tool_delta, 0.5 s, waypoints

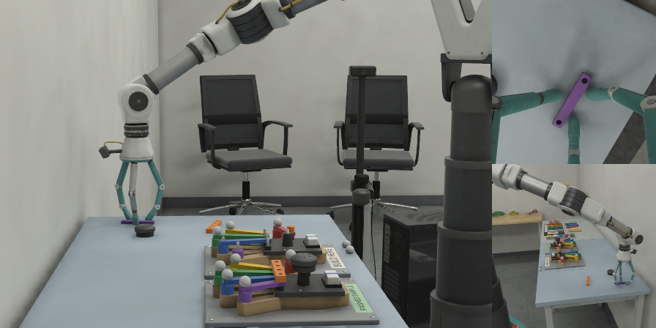R -264 445 1897, 0 100 0, 7 0 100, 36, tips 0 -24 200, 21 12 200, -21 12 199. Base. Camera 458, 0 16 99, 100 0 0

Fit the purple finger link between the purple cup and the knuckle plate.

R500500500500500498483t500508500i492495500m507497500 B499500500
